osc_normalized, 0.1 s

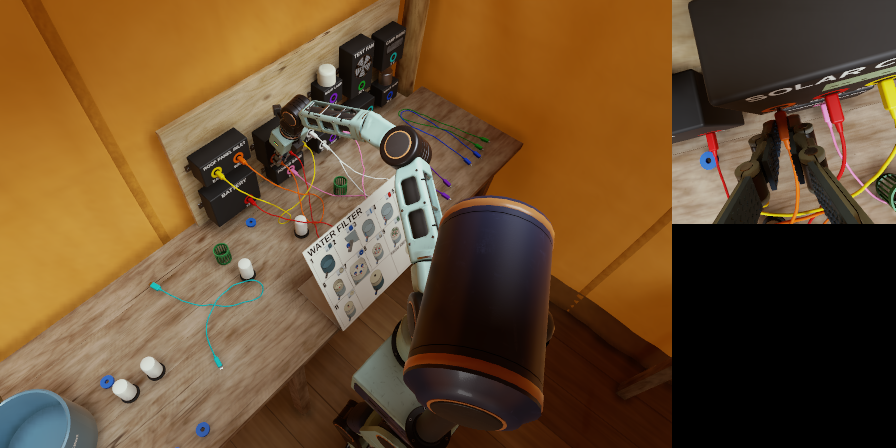R 746 -199 172, 37 0 -93, 0 -100 0, 11. Base. Camera -60 385 1229, 39 -41 -82, -72 -70 1

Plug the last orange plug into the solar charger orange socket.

[0.015, 0.001, 0.001, 0.000, 0.000, 0.000, 1.00, 0.000, 0.000, 0.000]
